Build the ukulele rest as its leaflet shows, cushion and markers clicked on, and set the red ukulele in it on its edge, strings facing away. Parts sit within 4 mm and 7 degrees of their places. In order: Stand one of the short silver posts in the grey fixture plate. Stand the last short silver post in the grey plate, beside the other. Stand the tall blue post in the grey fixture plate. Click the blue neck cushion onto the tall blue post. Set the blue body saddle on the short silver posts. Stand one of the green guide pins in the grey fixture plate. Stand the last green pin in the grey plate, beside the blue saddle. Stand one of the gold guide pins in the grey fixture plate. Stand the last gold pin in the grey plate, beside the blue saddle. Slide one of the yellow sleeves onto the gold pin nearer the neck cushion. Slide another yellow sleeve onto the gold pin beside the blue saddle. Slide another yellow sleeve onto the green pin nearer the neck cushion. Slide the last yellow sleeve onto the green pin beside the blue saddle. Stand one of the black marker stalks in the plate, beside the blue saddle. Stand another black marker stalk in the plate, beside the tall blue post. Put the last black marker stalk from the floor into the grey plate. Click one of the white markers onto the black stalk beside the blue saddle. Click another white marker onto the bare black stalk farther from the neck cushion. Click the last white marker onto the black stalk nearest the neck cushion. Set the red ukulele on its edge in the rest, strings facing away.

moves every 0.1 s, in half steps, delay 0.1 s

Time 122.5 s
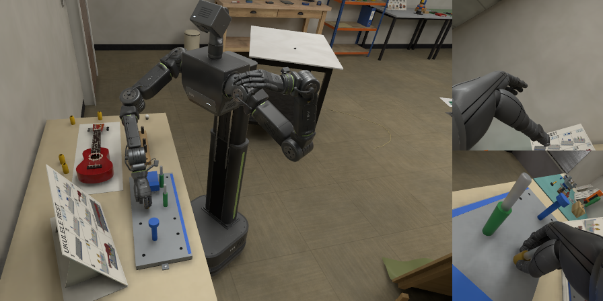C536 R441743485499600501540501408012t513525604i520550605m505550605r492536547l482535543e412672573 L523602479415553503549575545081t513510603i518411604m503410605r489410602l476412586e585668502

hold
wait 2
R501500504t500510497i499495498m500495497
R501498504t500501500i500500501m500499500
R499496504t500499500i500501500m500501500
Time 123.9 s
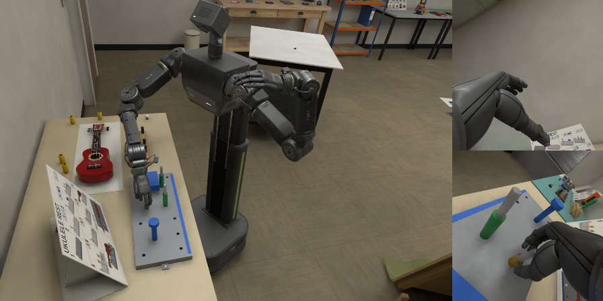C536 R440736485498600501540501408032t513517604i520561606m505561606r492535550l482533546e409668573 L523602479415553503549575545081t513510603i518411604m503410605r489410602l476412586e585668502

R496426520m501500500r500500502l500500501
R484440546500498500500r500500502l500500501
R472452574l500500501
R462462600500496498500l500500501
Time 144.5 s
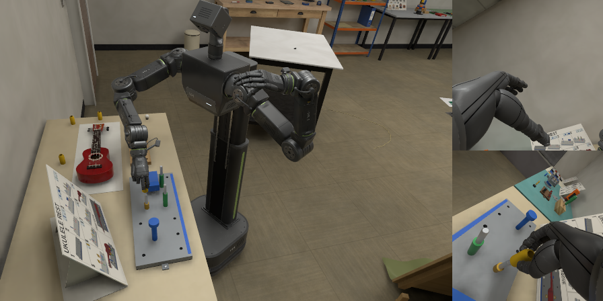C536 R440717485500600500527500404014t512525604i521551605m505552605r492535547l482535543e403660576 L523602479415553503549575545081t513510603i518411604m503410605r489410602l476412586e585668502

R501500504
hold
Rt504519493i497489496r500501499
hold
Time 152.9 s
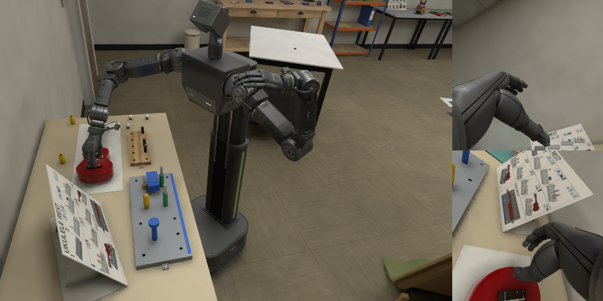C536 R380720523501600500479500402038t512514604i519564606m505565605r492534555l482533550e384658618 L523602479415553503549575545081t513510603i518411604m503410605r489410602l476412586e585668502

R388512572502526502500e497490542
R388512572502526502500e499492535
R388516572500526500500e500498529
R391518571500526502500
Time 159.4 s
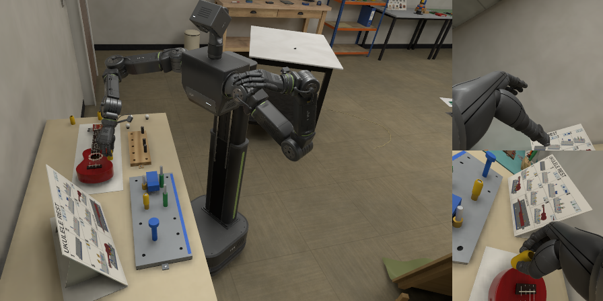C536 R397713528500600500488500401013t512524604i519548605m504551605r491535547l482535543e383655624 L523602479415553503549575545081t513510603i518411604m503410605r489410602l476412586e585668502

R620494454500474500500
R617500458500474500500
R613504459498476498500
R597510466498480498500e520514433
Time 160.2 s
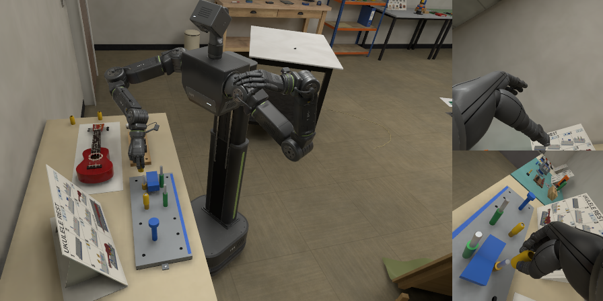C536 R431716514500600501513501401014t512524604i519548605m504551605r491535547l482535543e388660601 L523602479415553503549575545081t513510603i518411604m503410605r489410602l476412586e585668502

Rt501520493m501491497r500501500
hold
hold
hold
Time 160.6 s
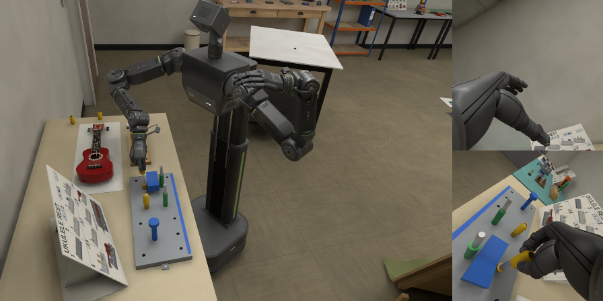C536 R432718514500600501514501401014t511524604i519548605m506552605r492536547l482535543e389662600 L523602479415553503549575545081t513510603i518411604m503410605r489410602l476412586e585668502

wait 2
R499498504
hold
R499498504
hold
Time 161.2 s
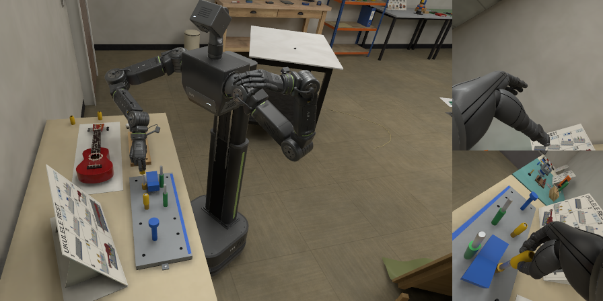C536 R432718514500600501514501401014t511524604i519548605m506552606r492536547l482535543e389662600 L523602479415553503549575545081t513510603i518411604m503410605r489410602l476412586e585668502

Rt504520493i499490496m499490495
hold
R499500504
R501502504498500500500
R501506504
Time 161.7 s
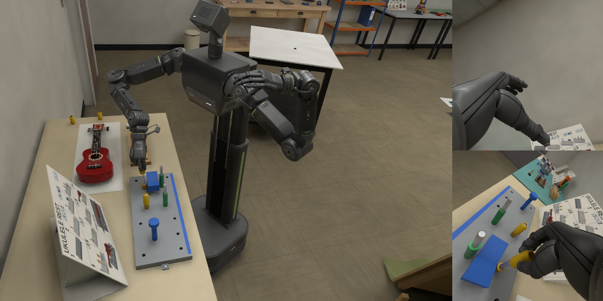C536 R432718514500600501514501401013t512524604i521548605m506552605r492536547l482535543e389662600 L523602479415553503549575545081t513510603i518411604m503410605r489410602l476412586e585668502

R503508503496500499500
R503508503
R503508503496500501500
R503508503
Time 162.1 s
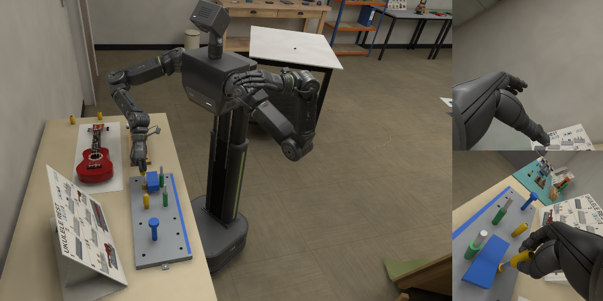C536 R432719514500600499514499401013t512524604i521548605m506552605r492536547l482535543e389663601 L523602479415553503549575545081t513510603i518411604m503410605r489410602l476412586e585668502

R503510503t504520493i497490496
R502512502
R500512502
R499512504
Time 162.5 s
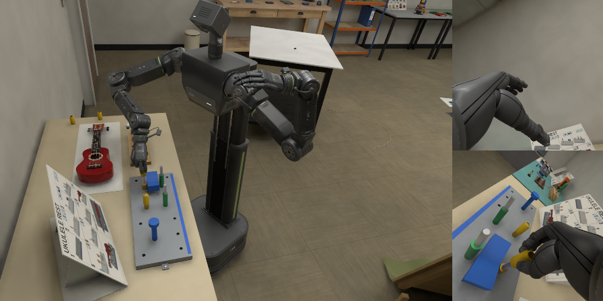C536 R433721514500600498514498401013t513524604i520548605m506552605r492536547l482535543e390665601 L523602479415553503549575545081t513510603i518411604m503410605r489410602l476412586e585668502

R501512504
R501514504
R502514502
R500514502
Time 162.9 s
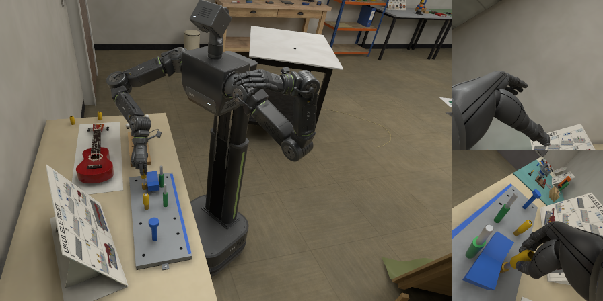C536 R433724514500600498514498401014t513523604i521548605m506552605r492536547l482535543e390666601 L523602479415553503549575545081t513510603i518411604m503410605r489410602l476412586e585668502

R500512502
R500512502
R500512502
R499512504
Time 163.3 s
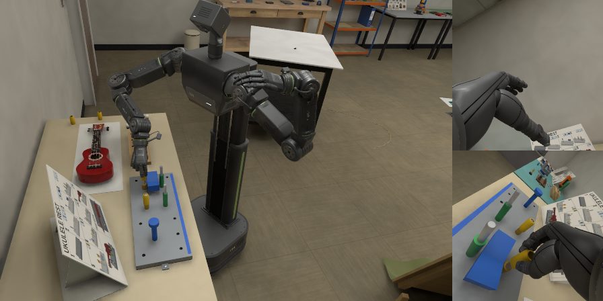C536 R433726514500600498514498401015t513523604i521549605m506552605r492536547l482535543e391667601 L523602479415553503549575545081t513510603i518411604m503410605r489410602l476412586e585668502

R499512504
R499512504
R500514502
R500514502
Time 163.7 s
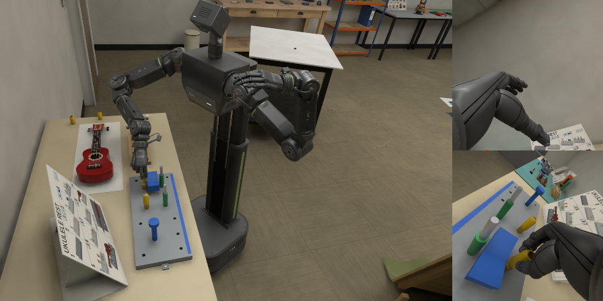C536 R433729514500600498514498401015t513523604i521549605m506552605r492536547l482535543e391669601 L523602479415553503549575545081t513510603i518411604m503410605r489410602l476412586e585668502

R502512502
R502512502
R502512502
R500514502
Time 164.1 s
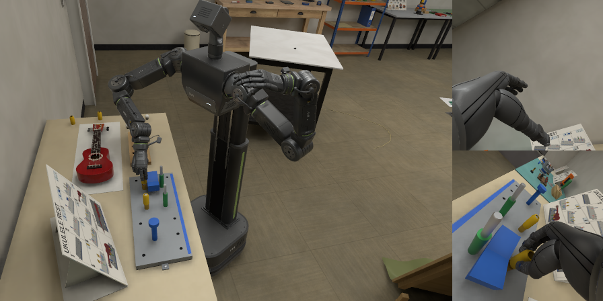C536 R433731514500600498514498401015t513523604i521549605m506552605r492536547l482535543e392670601 L523602479415553503549575545081t513510603i518411604m503410605r489410602l476412586e585668502

R499512504
R499512504
hold
R502504502
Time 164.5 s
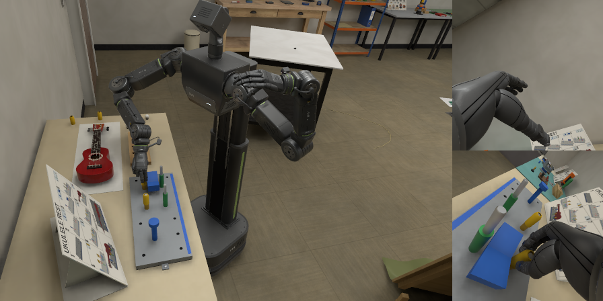C536 R433733514499600498514498401015t513523604i521549605m506552605r492536547l482535543e392672601 L523602479415553503549575545081t513510603i518411604m503410605r489410602l476412586e585668502

hold
R500500502
hold
hold
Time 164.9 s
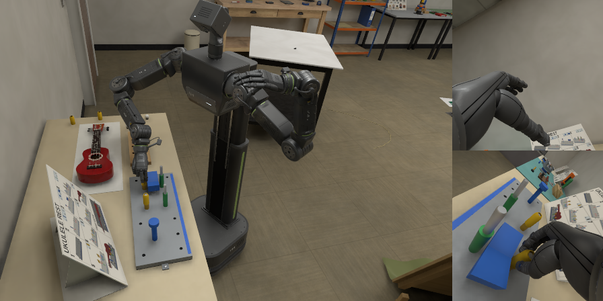C536 R433733514499600498514498401015t513523604i521549605m506552605r492536547l482535543e392672601 L523602479415553503549575545081t513510603i518411604m503410605r489410602l476412586e585668502

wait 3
Rt502520493
R501498504t501510497i499495498m499495498
Rt500499500i500501500m500500501
Rm500501500
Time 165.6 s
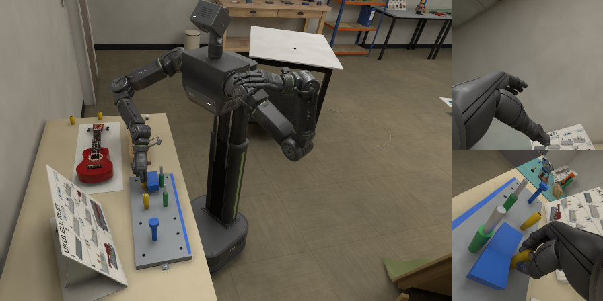C536 R433733514499600498514498401015t513523604i521549606m506552605r492536547l482535543e392672601 L523602479415553503549575545081t513510603i518411604m503410605r489410602l476412586e585668502

Rt500499500i500502500m501502500
Rt500499500i500502500m500502499
Rt500497500i500503500m500503500
R500498502t500492500i499512500m500509500r500500501l500498502
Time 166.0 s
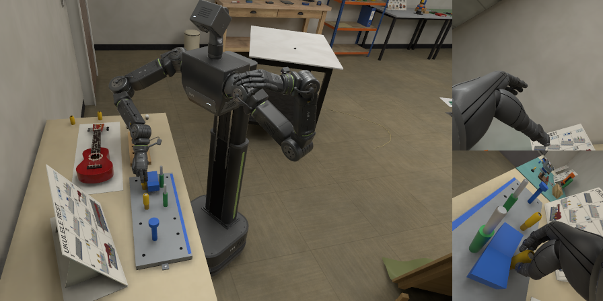C536 R433733514499600498514498401020t513521604i521551606m506555605r492536547l482535543e392672601 L523602479415553503549575545081t513510603i518411604m503410605r489410602l476412586e585668502

Rt500492500i499513500m500509500r500498505l500498505
Rt500496500r500499504l500499503
Rr500498506l500500502
Rl501500501
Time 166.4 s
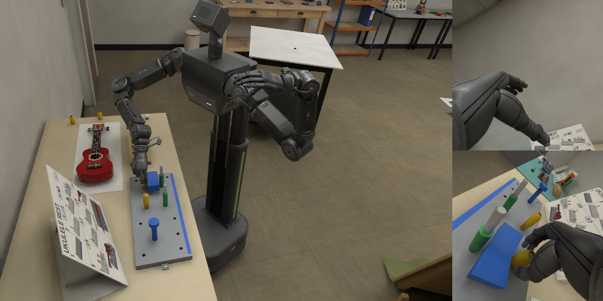C536 R433733514500600498514498401037t513513604i520564606m506564605r492535550l482533546e392672601 L523602479415553503549575545081t513510603i518411604m503410605r489410602l476412586e585668502

Rr500499504
Rr500500502l500500501
Rl500500501
R502496502l500500501
Rl500500501
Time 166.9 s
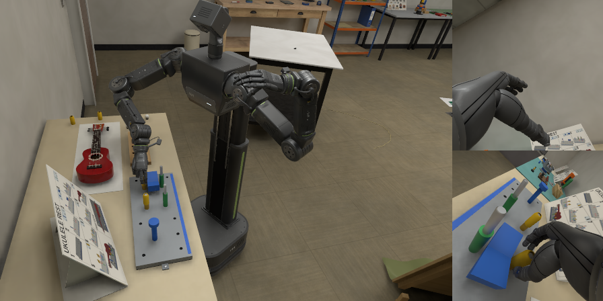C536 R433733514500600498514498401038t513514604i520565606m506564605r492534555l482533548e392672601 L523602479415553503549575545081t513510603i518411604m503410605r489410602l476412586e585668502

R500482502l500500501
R500464502l500500501
R494450507500502500500l500500501
R488448516500504500500
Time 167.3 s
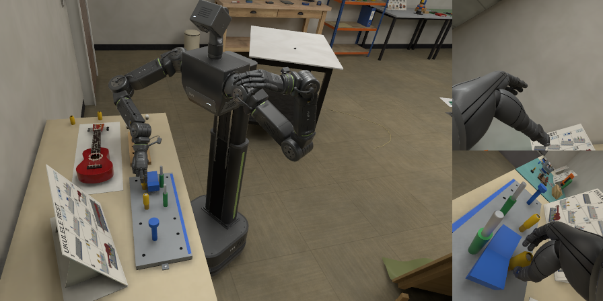C536 R433731514500600498514498401038t513514604i520565606m506564605r492534555l482533549e392670601 L523602479415553503549575545081t513510603i518411604m503410605r489410602l476412586e585668502

R470454535500512500500l501500501
R449464555500520500500
R429474575500530500500
R416482588500534500500e477478599
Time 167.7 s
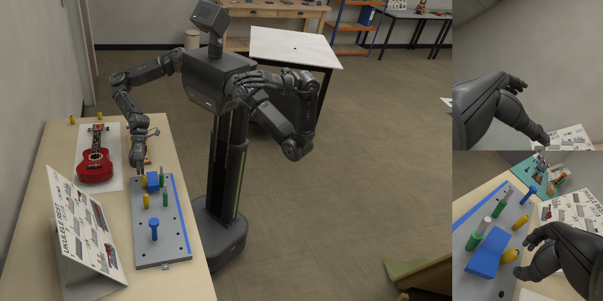C536 R428722519499600498508498400038t513514604i520565606m506565605r492534555l482533550e388667607 L523602479415553503549575545081t513510603i518411604m503410605r489410602l476412586e585668502

R410486595502536500500
R408490597502538498500
R407494599502538498500
R407496599500538500500
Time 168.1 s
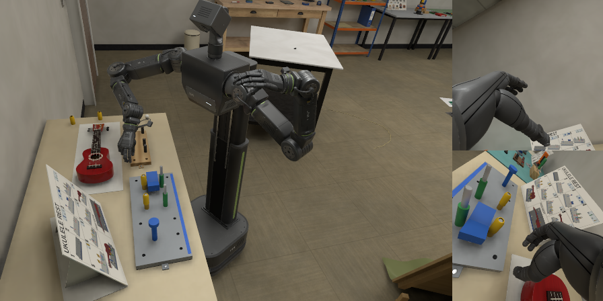C536 R413719534499600498486498401038t513514604i520565606m506565605r492534555l482533550e385663626 L523602479415553503549575545081t513510603i518411604m503410605r489410602l476412586e585668502

R407498599500538500500
R407498599502538500500
R408500597502538500500
R408500597502538500500
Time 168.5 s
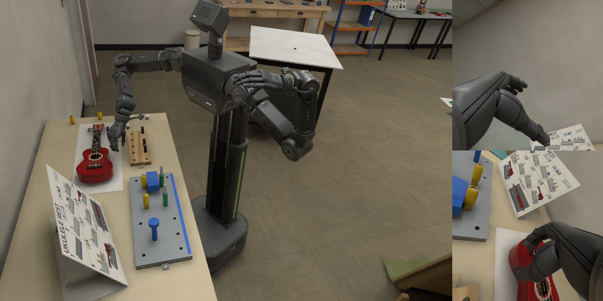C536 R396719551499600498463498407038t513514604i520565606m506565605r492534555l482533550e386658645 L523602479415553503549575545081t513510603i518411604m503410605r489410602l476412586e585668502

R408502597500538500500
R408502597500538500500
R409502599502538500500
R408502597502538500500
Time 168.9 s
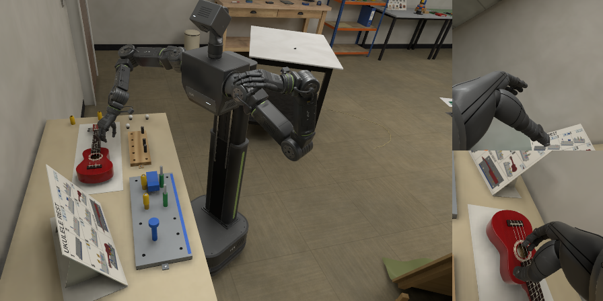C536 R380719568499600499443498418038t513514604i520565606m506565605r492534555l482533550e390652660 L523602479415553503549575545081t513510603i518411604m503410605r489410602l476412586e585668502

R408504597500538500500
R408506597500540500500
R410506597500540500500
R410506597502538500500
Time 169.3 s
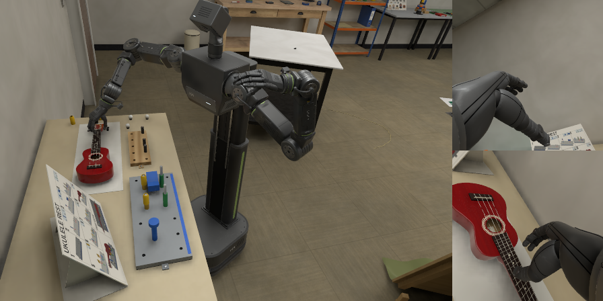C536 R363720585500600499425499434038t513514604i520565606m506565605r492534555l482533550e395647669 L523602479415553503549575545081t513510603i518411604m503410605r489410602l476412586e585668502

R408506597502538500500
R408508597502538500500
R408510595500538500500
R410510597500538502500
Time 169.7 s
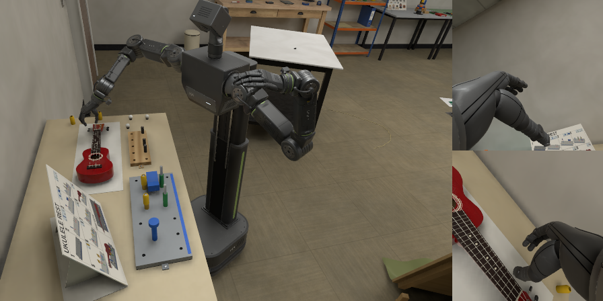C536 R347722601500600500412500453038t513514604i520565606m506565605r492534555l482533550e398644673 L523602479415553503549575545081t513510603i518411604m503410605r489410602l476412586e585668502

R410512597500538502500
R410514597502538502500
R410518595502538500500
R410520595502538500500
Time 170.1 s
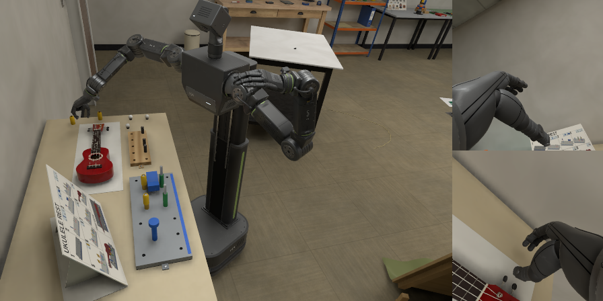C536 R330724618500600499403500474038t513514604i520565606m506565605r492534555l482533550e398644673 L523602480415553503549575545081t513510603i518411604m503410605r489410602l476412586e585668502

R413524592500538500500
R416526588500536502500e475528462
R424530580502532502500e473530453
R435530566502526502500
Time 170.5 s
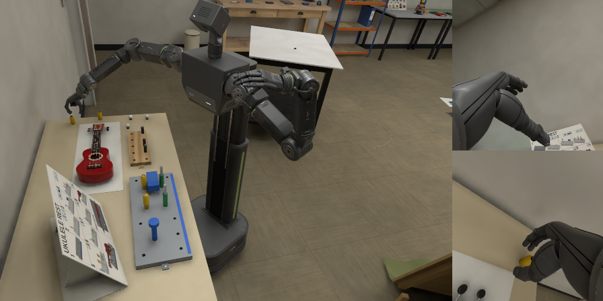C536 R314728635501600499400501497038t513514604i520565606m506565605r492534555l482533550e395648668 L523602480415553503549575545081t513510603i518411604m503410605r489410602l476412586e585668502

R453532547502520502500
R471530531502512500500
R486524516502506500500
hold
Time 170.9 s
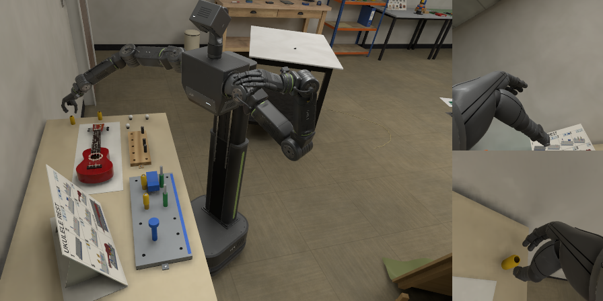C536 R305734644501600499401501511038t513514604i520565606m506565605r492534555l482533550e391654661 L523602480416553503549575545081t513510603i518411604m503410605r489410602l476412586e585668502

hold
hold
hold
hold
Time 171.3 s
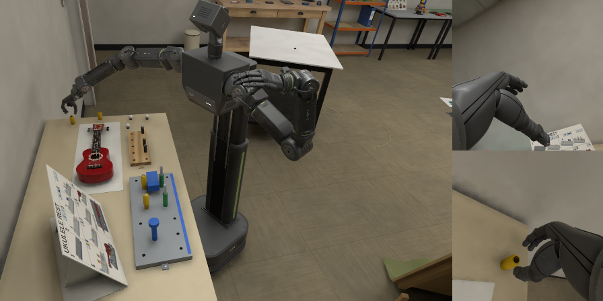C536 R304736645500600500401501511038t513514604i520565606m506565605r492534555l482533550e390655659 L523602480415553503549575545081t513510603i518411604m503410605r489410602l476412586e585668502

hold
R502500498
hold
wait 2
R504512501
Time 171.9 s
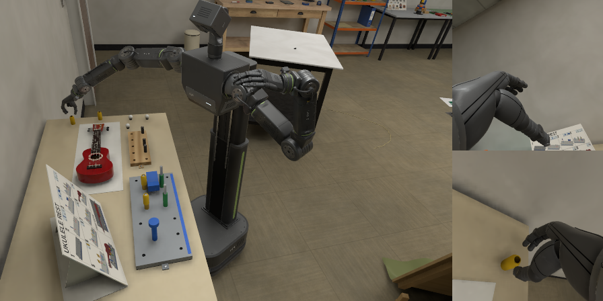C536 R304736645500600500401500511038t513514604i520565606m506565605r492534555l482533550e390655659 L523602480415553503549575545081t513510603i518411604m503410605r489410602l476412586e585668502

R504526501500500502500
R504540501
R502542500
R502538502
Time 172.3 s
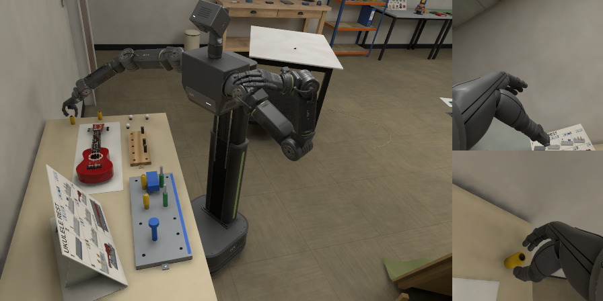C536 R304741645500600500401500511038t513514604i520565606m506565605r492534555l482533550e390658657 L523602480415553503549575545081t513510603i518411604m503410605r489410602l476412586e585668502

R502528500
hold
hold
R502500502
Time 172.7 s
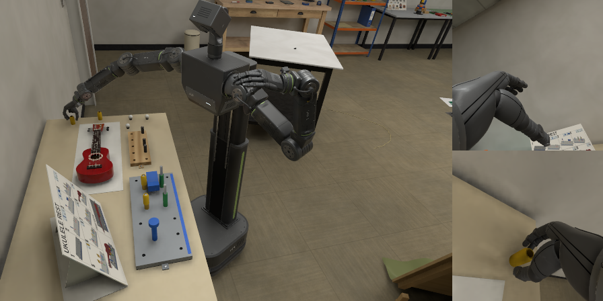C536 R304746645500600499401500511038t513514604i520565606m506565605r492534555l482533550e390662654 L523602480416553503549575545081t513510603i518411604m503410605r489410602l476412586e585668502

hold
hold
Rt500503500i500496500m500497500
Rt500505500i500494500m500495500
Ri500494500
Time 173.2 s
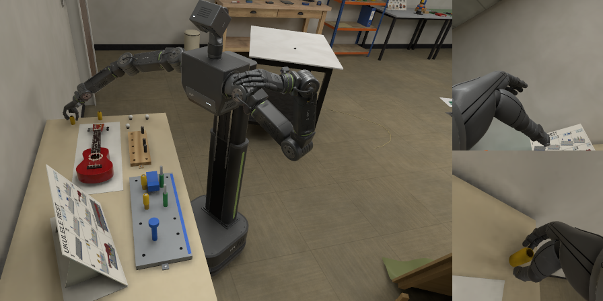C536 R304746645500600500401500511037t513514604i520564606m506564605r492534555l482533550e390662653 L523602480415553503549575545081t513510603i518411604m503410605r489410602l476412586e585668502

Rt500504500i500494500m500495500
Rt500504500i500494500m500495500
Ri500493500m500495500
Rt499504500i500493500m500495500
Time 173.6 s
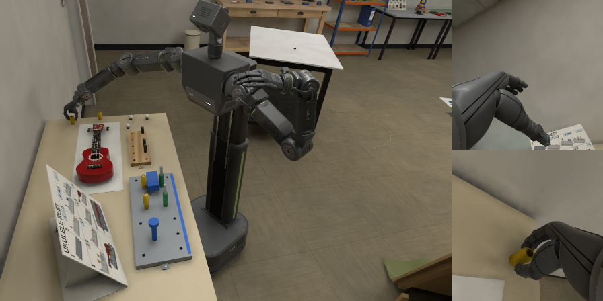C536 R304746645500600500401500511025t513520604i520557606m506558605r492534555l482533550e390662653 L523602480415553503549575545081t513510603i518411604m503410605r489410602l476412586e585668502

Rt499504500i500493499m500495500
Rt500499500i500499499m500495500
Rm500494500
Rt501509498i499494499m499497499
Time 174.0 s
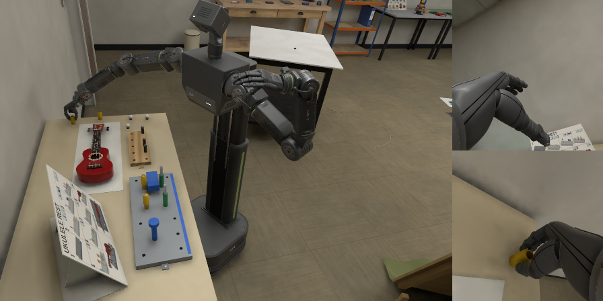C536 R304746645500600500401500511019t512520605i521552606m506552606r492534555l482533550e390662653 L523602480415553503549575545081t513510603i518411604m503410605r489410602l476412586e585668502

Rt501519495i498490497m499496497r500500498l500500498
R502496500t501516496i499492498m499498497
R505476497t501515496i498491497m500495497r500500497
R510452492500498500500t502515496m500494497l501500498
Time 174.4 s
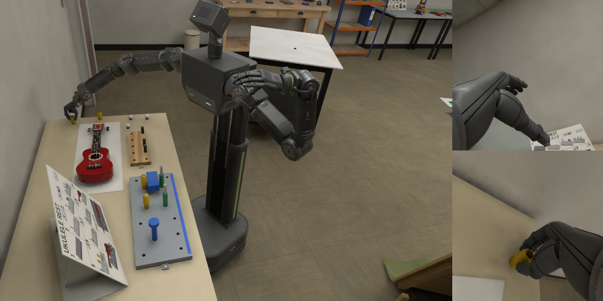C536 R304746645500600500401500511017t512522604i520551606m505552605r492534554l482533548e390662653 L523602480415553503549575545081t513510603i518411604m503410605r489410602l476412586e585668502

R528430475500490500500t502516496i498490497r500500498
R548420455500480500500t502518495i498489496m500493497r500500498l501500498
R570422433500472500500t502520494i498488496m500492497r500500498l500500498
R583430419500466500500t503521493i498487495r500500498
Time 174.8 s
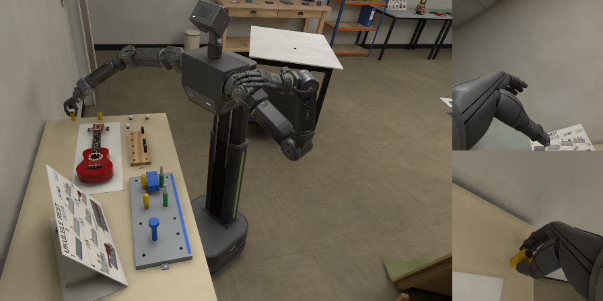C536 R308736641500600500400500506016t512522604i520551606m505552605r492534552l483533547e392653662 L523602480415553503549575545081t513510603i518411604m503410605r489410602l476412586e585668502

R590440413500464500500r500500498l500500498
R591448409498462498500r500500498
R593454407498462498500m499491496r500501498l500501499
R595460408498460498500
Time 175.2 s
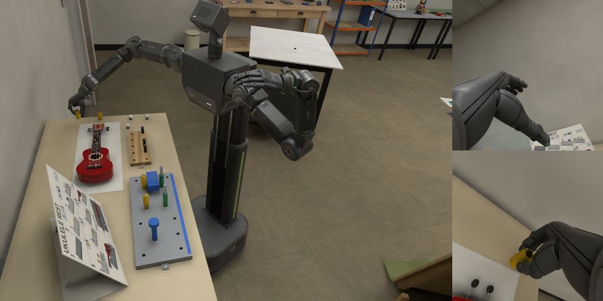C536 R322725626499600501401499486016t512523604i521551606m506552605r492534549l482533544e397645672 L523602480415553503549575545081t513510603i518411604m503410605r489410602l476412586e585668502

R598464406498460498500
R598466406498460498500
R596470406498460498500r499501499l500501499
R596472404498460498500
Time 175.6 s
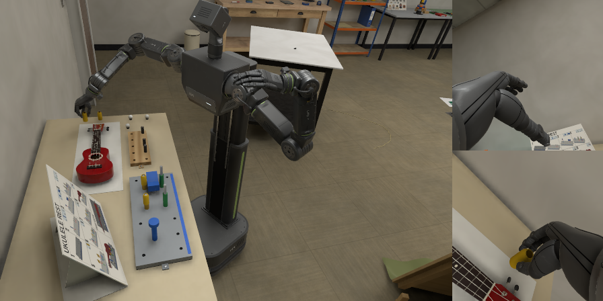C536 R339718610499600500407499463016t512523604i521550606m505552605r492534548l482534544e399642675 L523602480415553503549575545081t513510603i518411604m503410605r489410602l476412586e585668502

R596474404500460498500
R598476404500460498500
R598476404500460498500
R598478404498460498500
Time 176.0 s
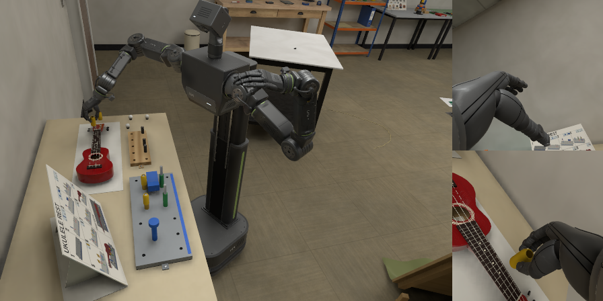C536 R355713593499600501418499442016t512523604i521550606m505552605r491535547l482535543e398643674 L523602479415553503549575545081t513510603i518411604m503410605r489410602l476412586e585668502

R598480404498460498500e471518461
R598482406498460498500e468516450
R596480406500458500500e466520440
R596482406500460500500i496487495m500492497r500501499
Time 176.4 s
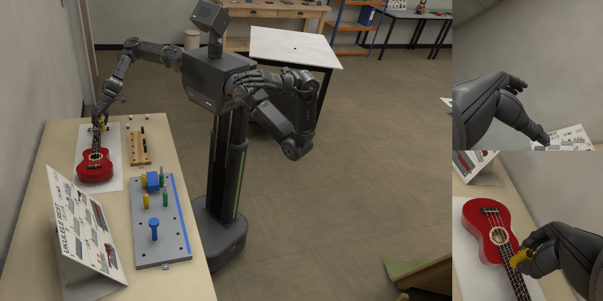C536 R373710576500600500435500424016t512523604i521550606m505552605r491535547l482535543e394646667 L523602479415553503549575545081t513510603i518411604m503410605r489410602l476412586e585668502

R596482406500460500500
R598484406498460498500
R598484406498460500500
R596486406498460500500
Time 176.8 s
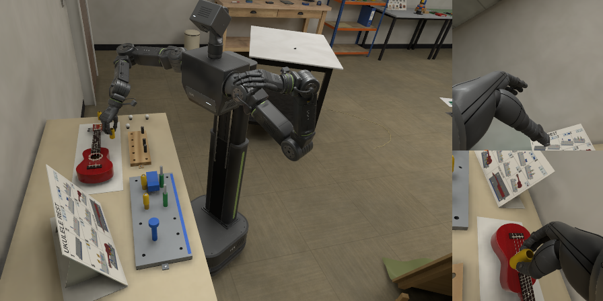C536 R390707559499600501455500411016t512523604i520551606m505552605r491536547l482535543e388651654 L523602479415553503549575545081t513510603i518411604m503410605r489410602l476412586e585668502

R596488406500460500500e476522391
R596488406500460498500e484520384
R596488406500460500500e491516379
R596490406498460500500e499514379
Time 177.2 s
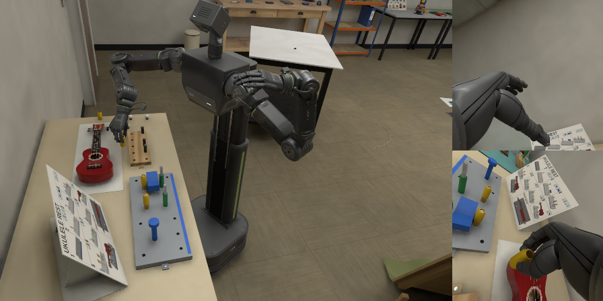C536 R406705542499600501478501402016t512523604i520551606m505552605r491536547l482535543e383655635 L523602479415553503549575545081t513510603i518411604m503410605r489410602l476412586e585668502

R598492406498460500500e508512377
R596492406498460500500e516508379
R596492406498460500500e524506378
R596494406498460500500e531502382
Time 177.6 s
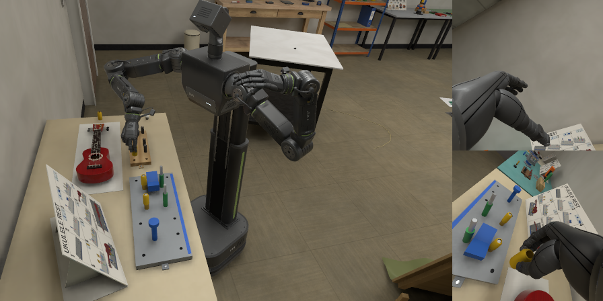C536 R424704525499600501503501400016t512523604i520551606m505552605r491536547l482535543e384658613 L523602479415553503549575545081t513510603i518411604m503410605r489410602l476412586e585668502

R596496406498462498500
R595498408498462498500
R593500409498462500500
R588504413498462500500
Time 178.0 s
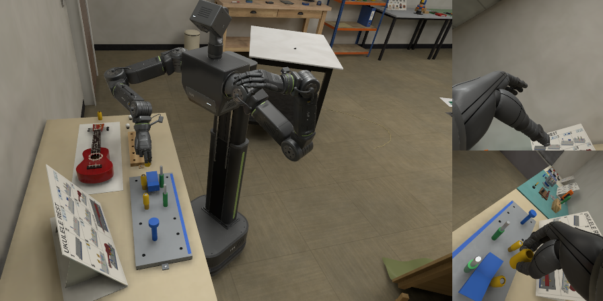C536 R441703508500600501527501404016t512523604i520551606m505552605r491536547l482535543e391658592 L523602479415553503549575545081t513510603i518411604m503410605r489410602l476412586e585668502

R578508423498468500500
R565512436498474500500
R544518458498482500500
R525522477496488499500
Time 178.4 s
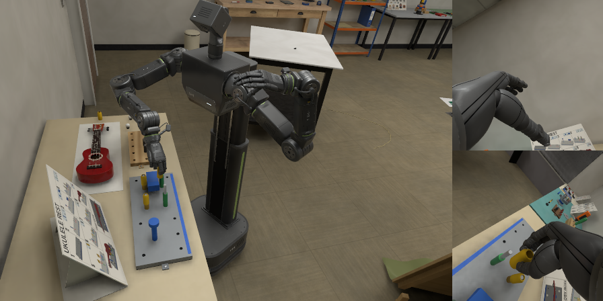C536 R455705494499600501546502411016t512523604i520551606m505552605r491536547l482535543e402659576 L523602479415553503549575545081t513510603i518411604m503410605r489410602l476412586e585668502

R508516491
hold
R500502502
hold
